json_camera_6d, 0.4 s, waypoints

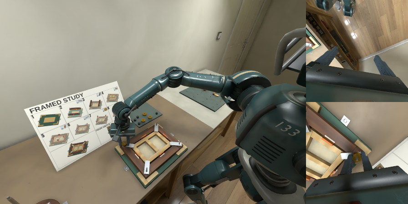R -145 206 689, -6 82 57, -99 1 -12, 27. L 109 308 228, -6 82 57, 3 57 -82, 110. Base. Camera 1432, 6 -82 -57
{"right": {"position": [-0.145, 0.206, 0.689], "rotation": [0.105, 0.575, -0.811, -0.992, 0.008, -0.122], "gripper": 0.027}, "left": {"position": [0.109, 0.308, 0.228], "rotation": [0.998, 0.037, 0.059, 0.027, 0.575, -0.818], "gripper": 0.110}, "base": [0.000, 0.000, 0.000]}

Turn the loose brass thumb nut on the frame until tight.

{"right": {"position": [-0.144, 0.206, 0.689], "rotation": [-0.757, 0.333, -0.562, -0.650, -0.469, 0.598], "gripper": 0.015}, "left": {"position": [0.109, 0.308, 0.228], "rotation": [0.998, 0.038, 0.059, 0.026, 0.575, -0.818], "gripper": 0.110}, "base": [0.000, 0.000, 0.000]}
